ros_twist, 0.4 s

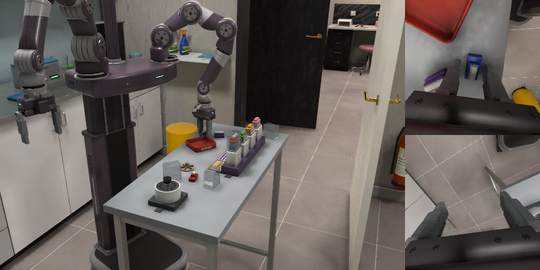R 245 -495 263, 0 0 -100, 0 100 0, 94. L 202 294 23, 0 1 -100, -100 -4 0, 40. Base. Camera 1335 -962 696, -62 68 -38, 74 67 -1

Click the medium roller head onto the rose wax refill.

right_twist: {linear: {x: 0.000, y: 0.000, z: 0.000}, angular: {x: 0.00, y: 0.00, z: 0.00}}
right_gripper: {position: 0.094}
left_twist: {linear: {x: -0.001, y: 0.001, z: -0.019}, angular: {x: 0.00, y: 0.01, z: 0.00}}
left_gripper: {position: 0.040}
cmd_vel: {linear: {x: 0.000, y: 0.000}, angular: {z: 0.000}}
